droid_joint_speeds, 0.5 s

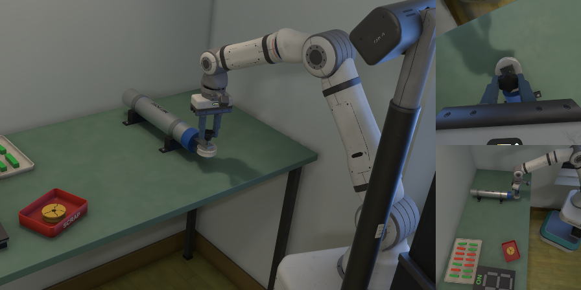R joints -27 31 86 0 63 -160, 582 264 112, 0 0 -100, -12 99 0, 32. Torso joints 379. Camera -828 774 900, 82 -32 -48, -31 -95 10

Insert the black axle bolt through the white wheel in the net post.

[0.00, 0.02, 0.03, 0.00, -0.05, 0.00, 1.00, 0.000]
